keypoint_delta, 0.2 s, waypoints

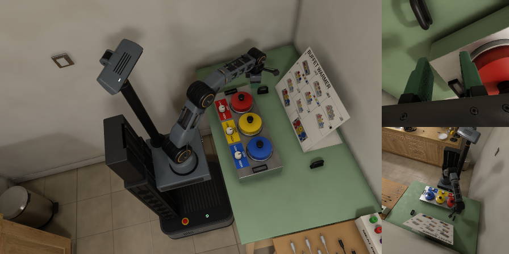R 120 1240 949, -1 100 -2, -8 -2 -100, 38. Base. Camera 2240, -15 86 49, 98 17 0

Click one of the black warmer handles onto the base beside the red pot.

R534539519495499502506500501 B500500500
